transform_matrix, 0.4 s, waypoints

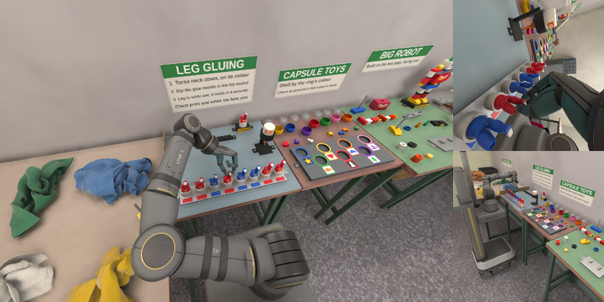R 343 38 887, -48 -4 -88, 7 -100 0, 4, tips 13 27 104, 13 49 105, 6 37 57. Base. Head -15 48. Camera 15 139 1378, 65 -17 -74, -26 -97 0
matrix: 0.877 0.065 -0.476 0.343 0.055 -0.998 -0.035 0.038 -0.477 0.005 -0.879 0.887; gripper: 0.004; thumb: 0.013 0.027 0.104; index: 0.013 0.049 0.105; middle: 0.006 0.037 0.057
base: 0.000 0.000 0.000
head: -0.264 0.839

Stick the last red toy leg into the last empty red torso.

gripper: 0.017; thumb: 0.013 0.019 0.104; index: 0.012 0.059 0.105; middle: 0.006 0.038 0.060
